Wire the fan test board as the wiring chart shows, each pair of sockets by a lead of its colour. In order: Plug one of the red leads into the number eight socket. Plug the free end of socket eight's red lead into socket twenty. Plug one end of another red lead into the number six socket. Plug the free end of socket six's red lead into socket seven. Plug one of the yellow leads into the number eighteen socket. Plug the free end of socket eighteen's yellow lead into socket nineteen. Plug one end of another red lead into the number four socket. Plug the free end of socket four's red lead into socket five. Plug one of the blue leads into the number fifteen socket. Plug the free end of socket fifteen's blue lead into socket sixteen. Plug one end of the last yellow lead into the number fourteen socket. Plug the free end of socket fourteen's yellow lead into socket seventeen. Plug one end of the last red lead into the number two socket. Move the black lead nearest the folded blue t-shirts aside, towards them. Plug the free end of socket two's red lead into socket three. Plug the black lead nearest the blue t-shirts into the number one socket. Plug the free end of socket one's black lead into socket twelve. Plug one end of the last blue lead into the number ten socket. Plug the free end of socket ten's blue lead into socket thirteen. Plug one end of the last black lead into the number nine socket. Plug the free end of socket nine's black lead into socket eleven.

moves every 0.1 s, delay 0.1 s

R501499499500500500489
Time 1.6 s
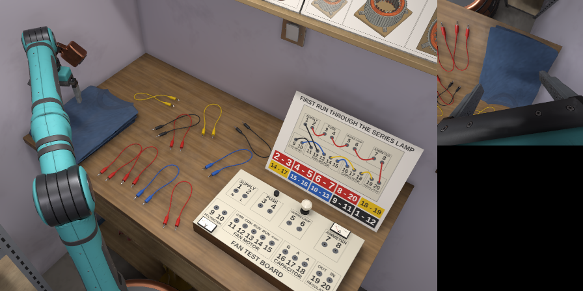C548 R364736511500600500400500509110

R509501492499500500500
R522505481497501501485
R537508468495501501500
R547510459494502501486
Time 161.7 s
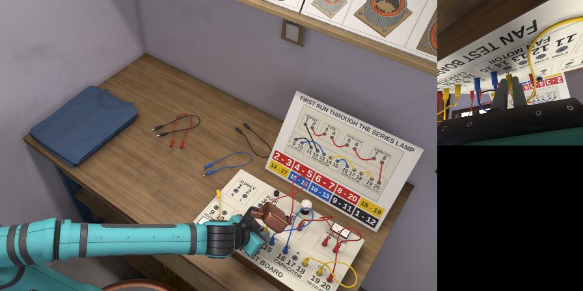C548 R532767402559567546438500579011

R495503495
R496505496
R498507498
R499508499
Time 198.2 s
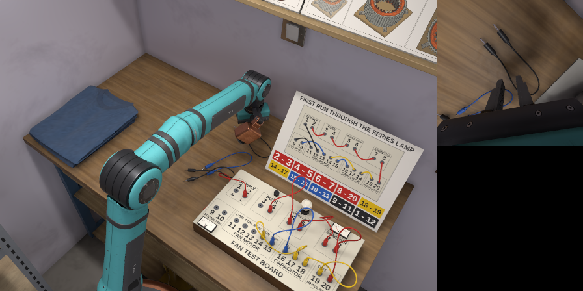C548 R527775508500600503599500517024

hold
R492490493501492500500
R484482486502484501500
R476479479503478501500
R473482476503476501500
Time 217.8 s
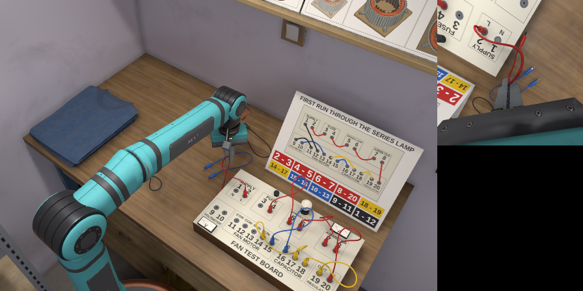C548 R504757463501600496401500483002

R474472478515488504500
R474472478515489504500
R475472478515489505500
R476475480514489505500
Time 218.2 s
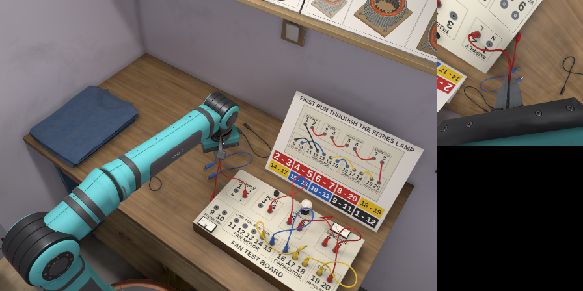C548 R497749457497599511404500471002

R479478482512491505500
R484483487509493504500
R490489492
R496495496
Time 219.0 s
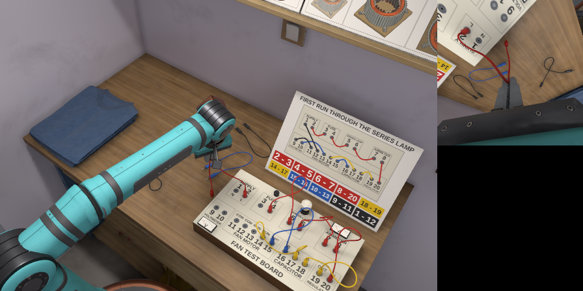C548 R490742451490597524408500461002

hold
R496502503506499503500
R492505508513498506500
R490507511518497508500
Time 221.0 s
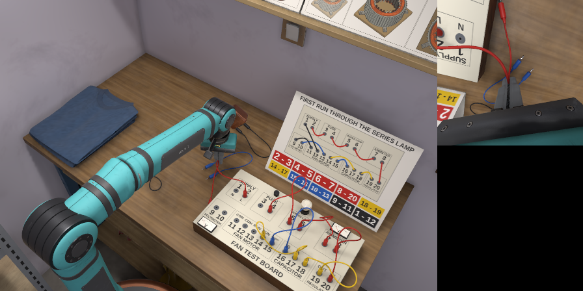C548 R499770470500600500402499517002

R510525504486517503500
R508524503488515503500
R507522502490512503524
R504514501
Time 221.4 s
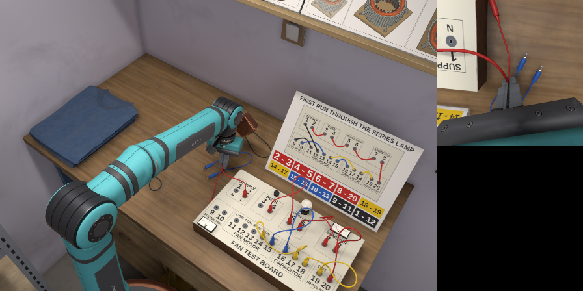C548 R502779471495599486406500535006

hold
R500501499499501500500
R500498499
R500489499
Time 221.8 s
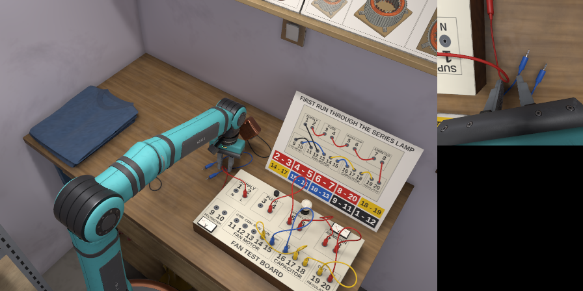C548 R503781471493598484407500537026

R499478499500501500500
R498465498498505501500
R496458495495509502500
R490457487492513504500
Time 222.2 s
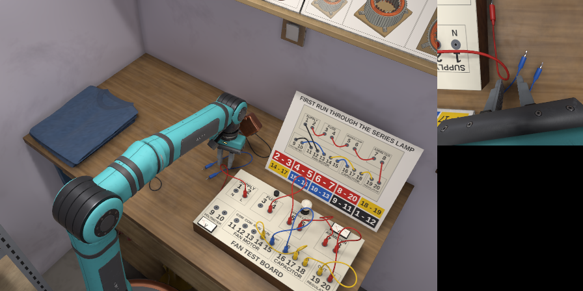C548 R503772471492598482409500542026

R483462477490516505500
R477476470490516505500
R477489469492514505500
R483497477494509504500
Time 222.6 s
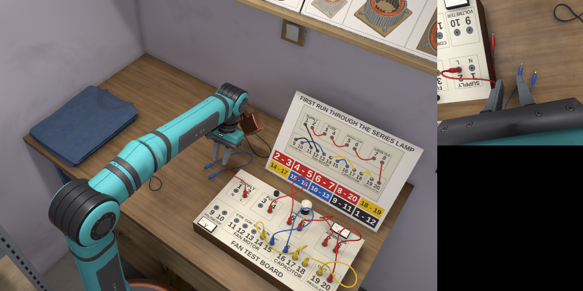C548 R498763464484595475417500555026

R491500487497505502500
hold
hold
hold
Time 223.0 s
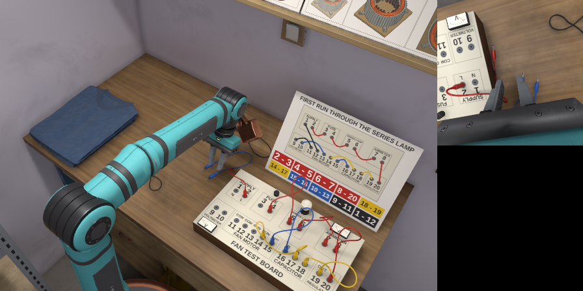C548 R495763460479594473420500560026

R493498488502500496496
R487498477503500492489
R480497462506499487500
R477498454508499485500
R474502448510498483500
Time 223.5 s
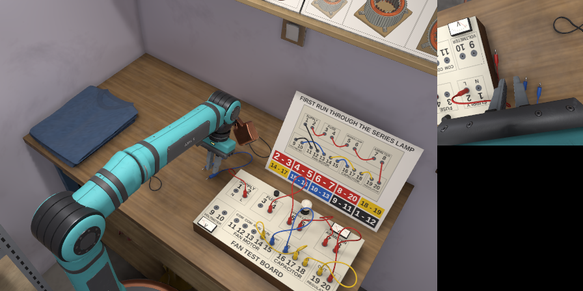C548 R490763453488597477420505560015

R475507447511498482500
R483520457511498482500
R492532471510498484497
R500538485507498489500
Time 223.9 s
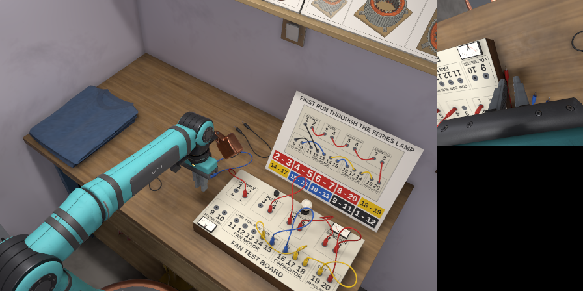C548 R483766437509599488421514560015

R504536493505499493500
R505530496
R505524497
R503515498
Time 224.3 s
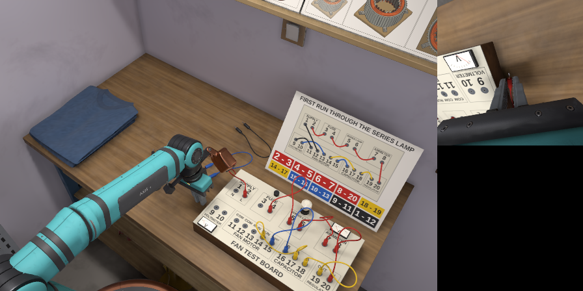C548 R484777434517598493422517560012

hold
hold
hold
hold
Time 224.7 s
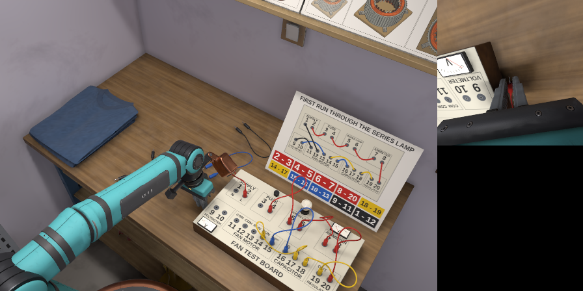C548 R485781434517598494422517560012

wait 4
R502505499
R503510499
R503513499
R502511499
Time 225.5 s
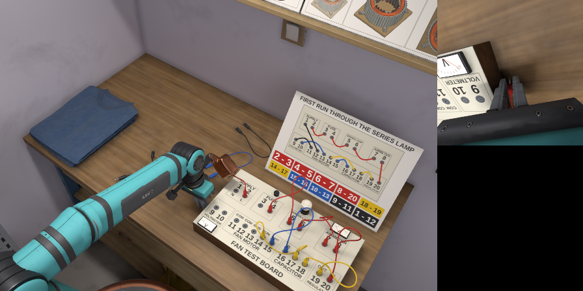C548 R485783434517598494422517560012

R501508498
R500506499501499501500
R499504500503499504500
R497502502506500508500
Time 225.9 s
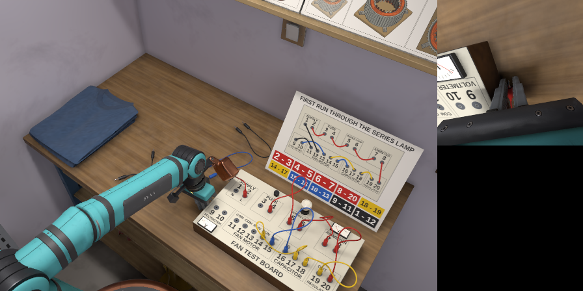C548 R486786434516599495421516559012

R495501503508500510500
R495501503508500511500
R496500502506500508500
hold
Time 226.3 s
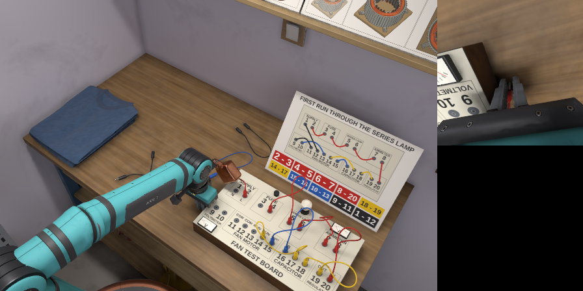C548 R484787435505600503420502560012

hold
R499499499501500500488
hold
R500499499500500500500
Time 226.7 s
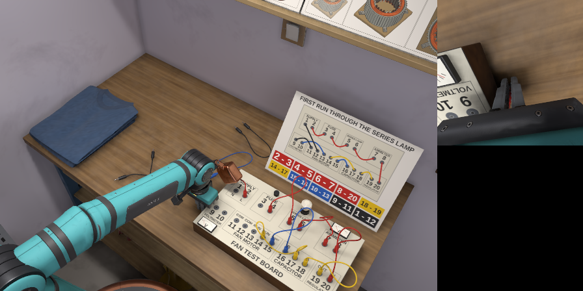C548 R484787435503600504420500560003

hold
R499499500
R495496503
R489492506
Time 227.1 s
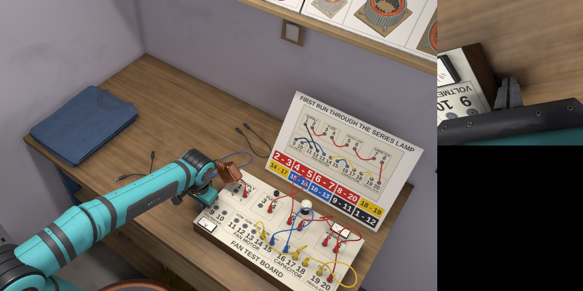C548 R484787435503600504420500560002

R483489510500504500500
R478489511500508500500
R477492511500514500500
R478495510501519500500
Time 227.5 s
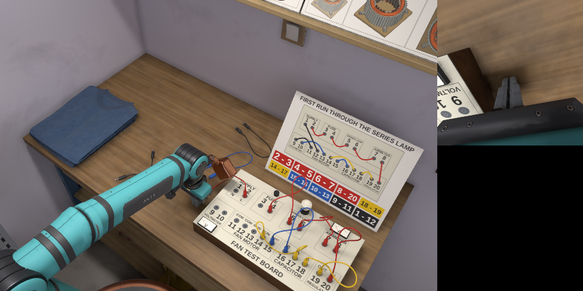C548 R477784439504600503425501566002

R479497509501523501500
R480497509501524501500
R480498508500525501500
R479498508500524500500
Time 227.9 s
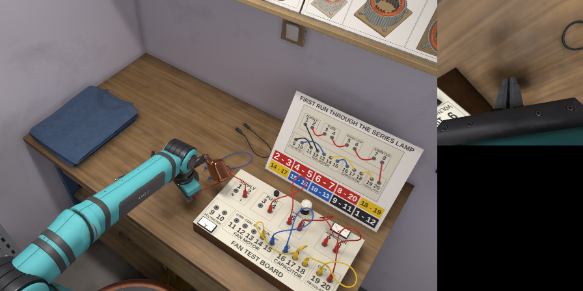C548 R472783442504600503443500582002

R479499508500524500500
R479499508500524500500
R479500508500525501500
R479501508500525501500
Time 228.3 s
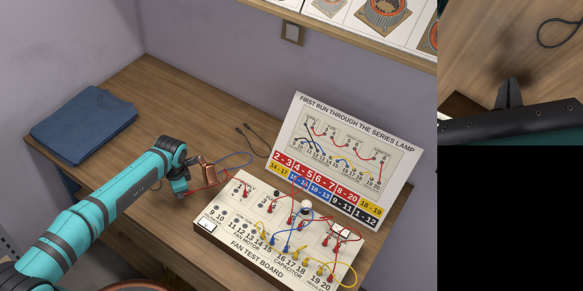C548 R464783446505600501471500596002

R480502508500524501500
R481505507500523500500
R486508505500518500500
R491510502500513500500
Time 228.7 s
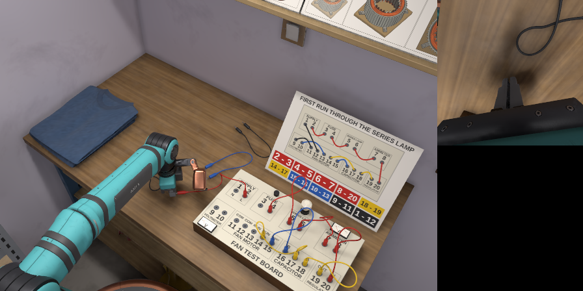C548 R458785448506600500498500600002

R496508500
hold
hold
hold
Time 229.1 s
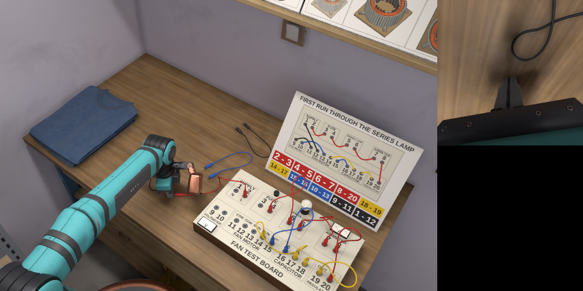C548 R457787449505600500503500600002

R500499499500500500524
hold
hold
hold
R500498500
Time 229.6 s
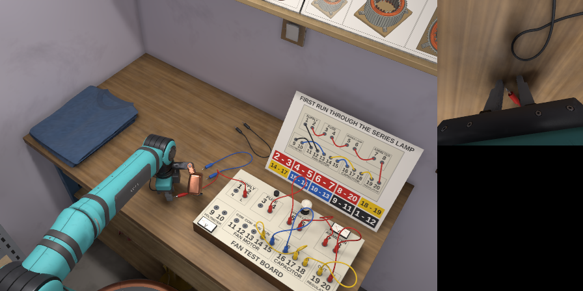C548 R457787449505600499504500600026

R500491500501500501500
R500482499500500503500
R504474499500500508500
R509472499500500514500
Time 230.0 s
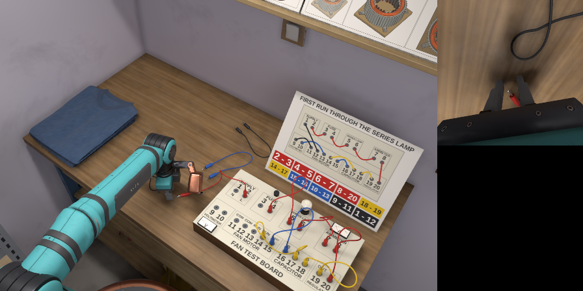C548 R457784449504600500504500600026

R516478499501500518500
R521486499501500518500
R517493499501500513500
hold
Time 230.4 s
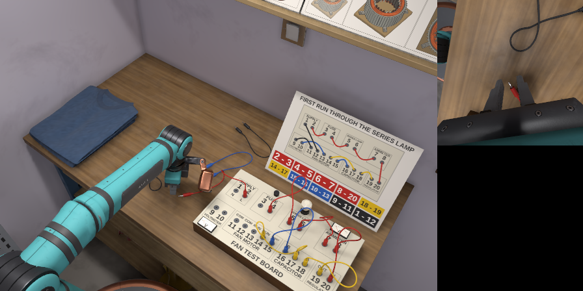C548 R461778449487599501504500600026

hold
hold
R500499499
hold
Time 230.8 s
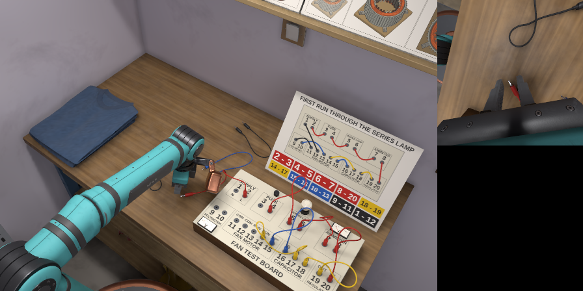C548 R464777448481598501504499600026

hold
hold
hold
hold
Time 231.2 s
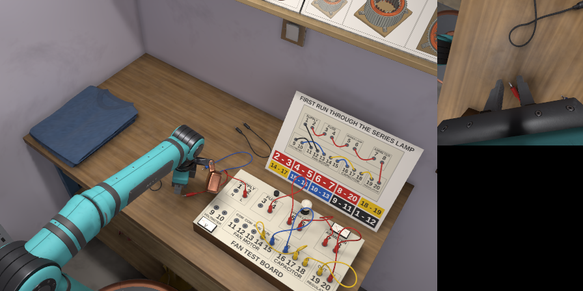C548 R464777448481598501504500600026

hold
hold
hold
R506498499500493500500
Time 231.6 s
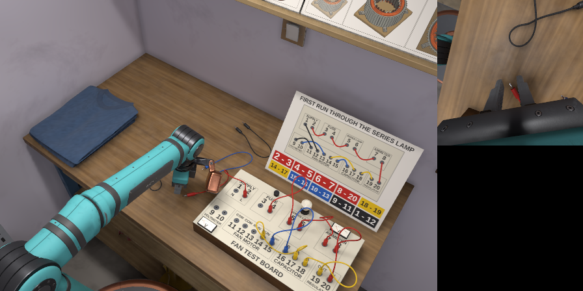C548 R464777448481598501504500600026

R511497499500487500500
R516496500500481500500
R518497500500480500500
R520499500500483499500
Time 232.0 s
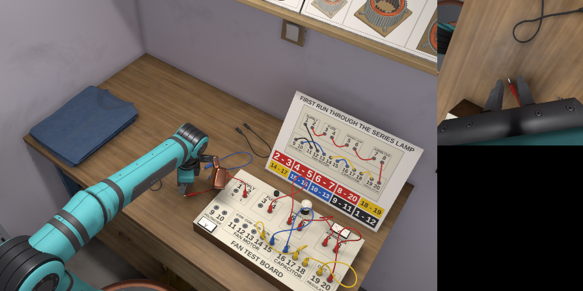C548 R468776448481598498486500599026

R521502500500488499500
R516502500
R508501500500497500500
hold
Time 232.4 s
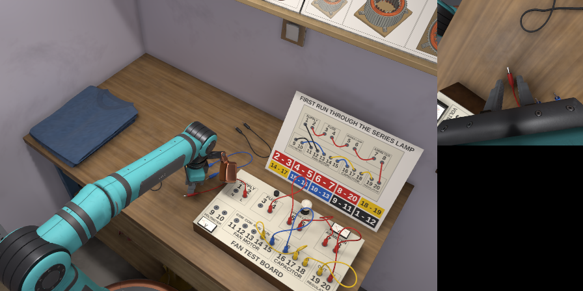C548 R474777449482598496475500597026

hold
hold
R501508499
R502516499
R502521499
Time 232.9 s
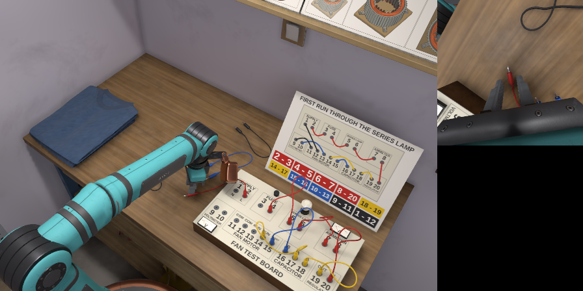C548 R474779449482598496475500597026

R501521499
R501517499500500500500
R500514499
hold
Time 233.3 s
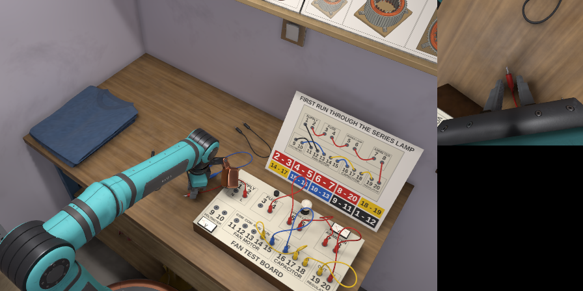C548 R475785449482598495475500597026

R499504499
hold
hold
R500499499500500500474
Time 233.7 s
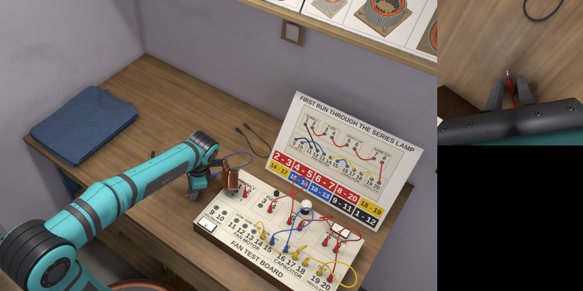C548 R475787449482598495475500597026

hold
hold
hold
R499497499
R499491499
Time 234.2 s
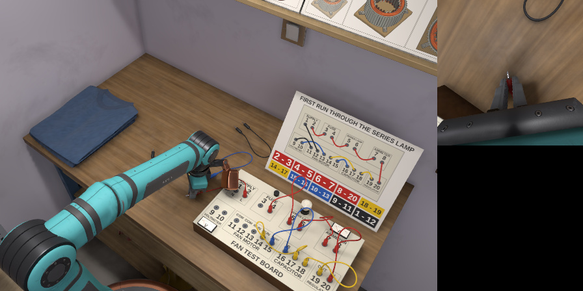C548 R475787449482598495475500597010

R499483500
R500475500
R500472499
R500478499
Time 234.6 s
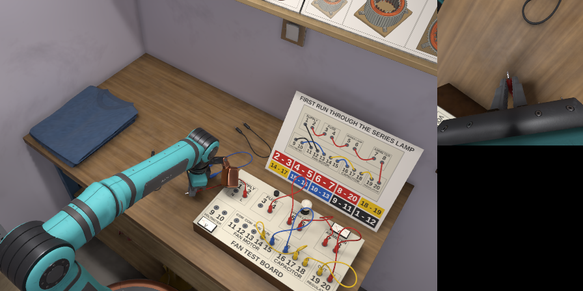C548 R475782449482598495475500597010

R499487499
hold
hold
R500499499
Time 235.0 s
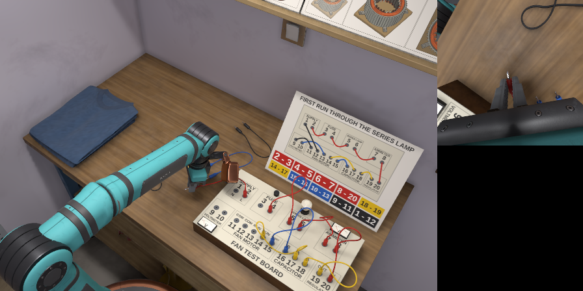C548 R474777449482598495475500597010

hold
R503491498501499497500
R508477497503496492500
R514462495505494486500
R519453494506493482500
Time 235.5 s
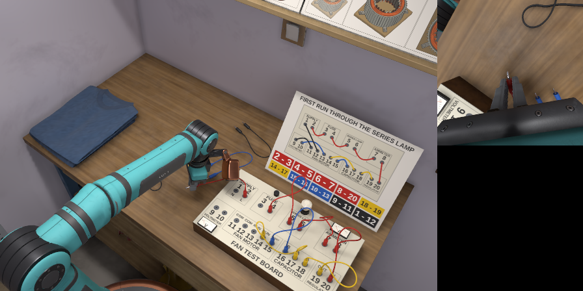C548 R477772448489599497472500596010

R525451491507492480500
R532454489507492480500
R539461486508492480500
R546470483508492480500
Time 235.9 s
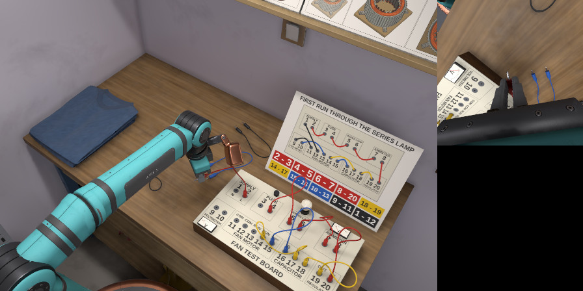C548 R487757445511599505463499593010

R551480481509492480500
R555488480509492480500
R556494479510492480500
R556498479510492480500
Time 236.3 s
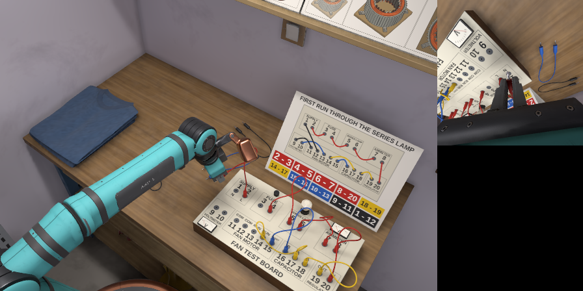C548 R504752439531594517454499589010

R555501480511492480500
R555505480512492480500
R552511483512492481500
R547520487512492482500
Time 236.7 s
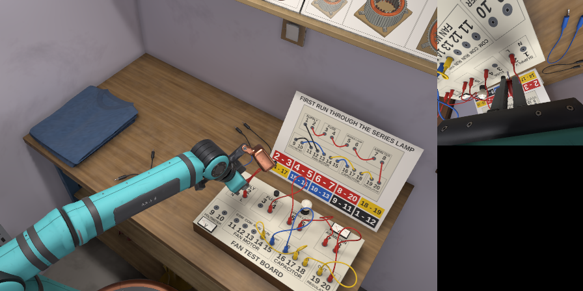C548 R520753433546584530446499584010

R538526492511493483500
R526530496510494486500
R516530499508496489500
R509527501
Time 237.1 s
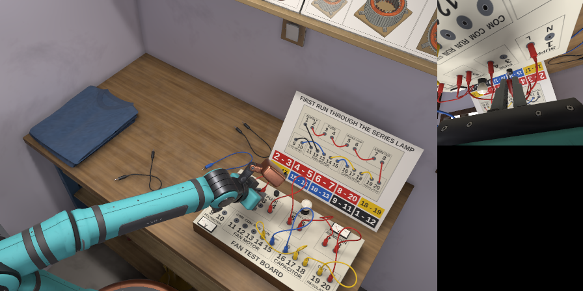C548 R532762431557569544439500579010

R505521501
R502512500
hold
hold
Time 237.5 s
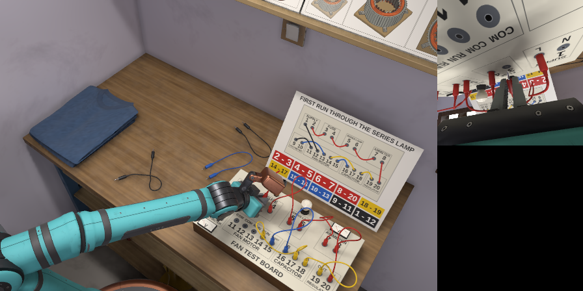C548 R533767432559567546438500579010

hold
hold
hold
hold
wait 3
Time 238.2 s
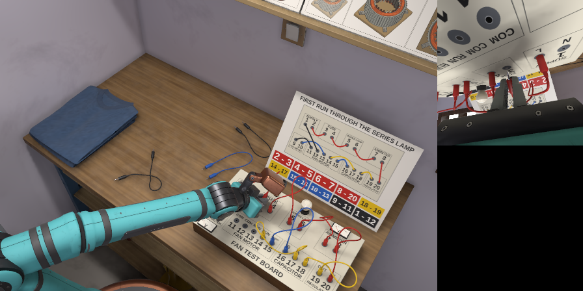C548 R533768431559567546438500579010

R500500499500500500507
R502501500
R502502501
R502503501
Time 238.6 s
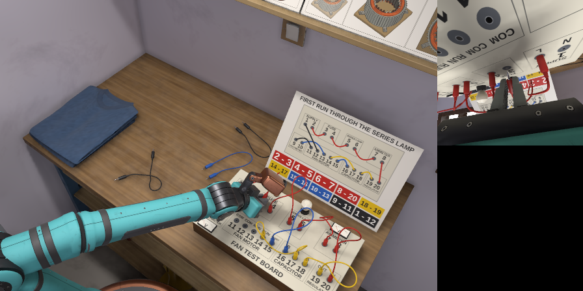C548 R534768432559567546438500579011

R500503500
R499504498
R497504497
R496503496
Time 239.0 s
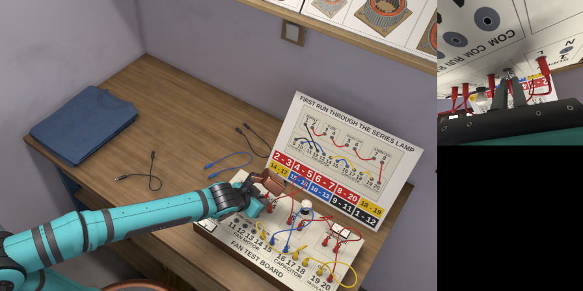C548 R534769432559567546438500579011

R495501496
R495500495500500500507
R494499494
R494499494
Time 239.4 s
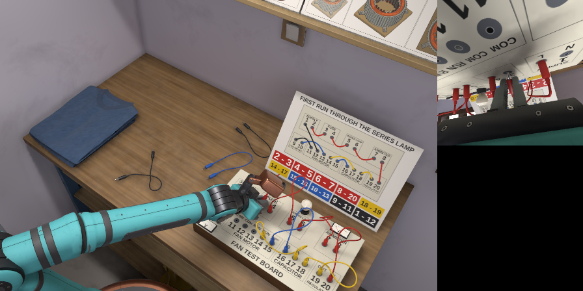C548 R533770431559566546438500579012

R494498494499500501507
R494498495
R494498495
R496499496
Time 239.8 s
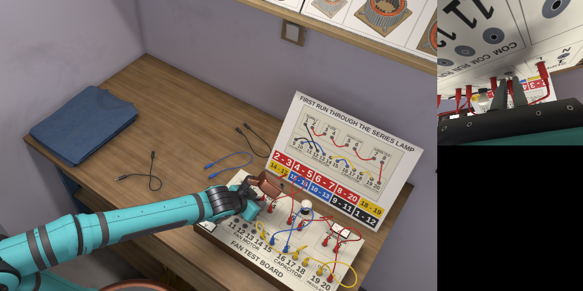C548 R531770430559566546438500579011

R497501497
hold
R499501498
hold
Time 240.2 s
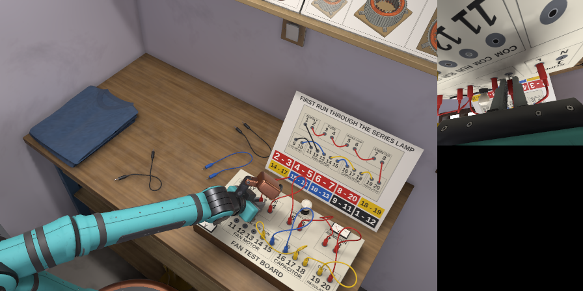C548 R531770429559566546438500579011

hold
hold
hold
R500501499500500501505
R500503499
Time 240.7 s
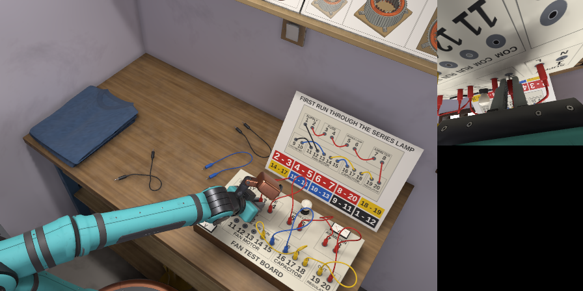C548 R531770429559567546438500579011

R501505500
hold
R501504500
hold
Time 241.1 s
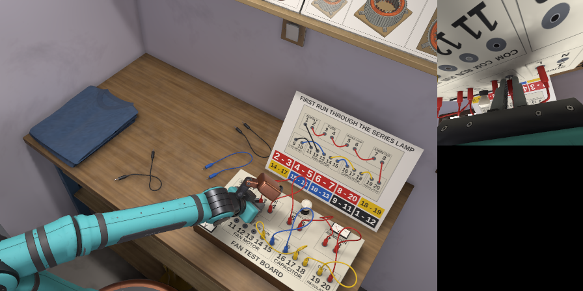C548 R531771429558567546438500579011

hold
R500499499
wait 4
R500499499500500500510
R500499499500500500508
hold
